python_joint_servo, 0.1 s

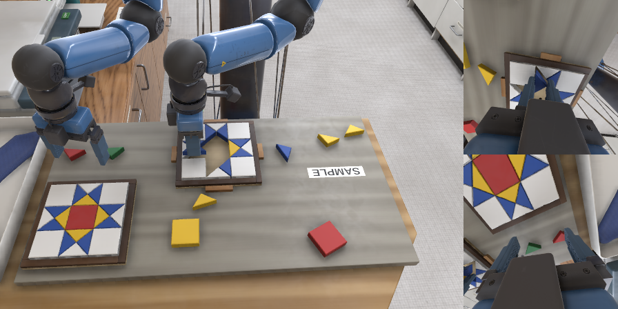R joints 21 12 99 0 -112 -10, 476 -365 78, 0 0 -100, -18 -98 0, 94. L joints -44 24 81 0 -105 -43, 440 -126 69, -1 1 -100, -100 -6 1, 26. Torso joints 759. Base. Camera 957 -54 669, -63 2 -77, 0 100 2
right.servo_j([0.362, 0.217, 1.736, 0.001, -1.951, -0.182])
right.gripper.move(0.094)
left.servo_j([-0.760, 0.422, 1.405, -0.001, -1.837, -0.749])
left.gripper.move(0.026)
torso.move(0.759)
base.move(0.000, 0.000, 0.000)

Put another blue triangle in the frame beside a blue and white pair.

right.servo_j([0.361, 0.217, 1.737, 0.000, -1.950, -0.181])
left.servo_j([-0.760, 0.425, 1.391, -0.001, -1.825, -0.747])
left.gripper.move(0.023)
